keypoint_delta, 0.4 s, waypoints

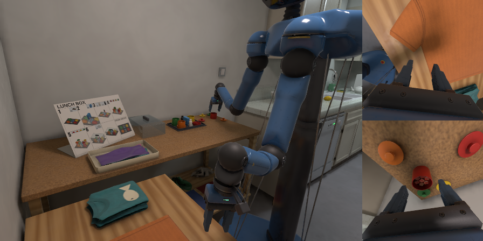R 303 434 1769, -9 94 33, -97 0 -25, 75. L 113 466 490, -12 99 -1, -99 -12 -10, 47. Base. Camera 516, 1 29 96, 100 -2 0

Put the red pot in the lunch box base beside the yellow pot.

R497533511496499499505499501 L500500500 B500500500
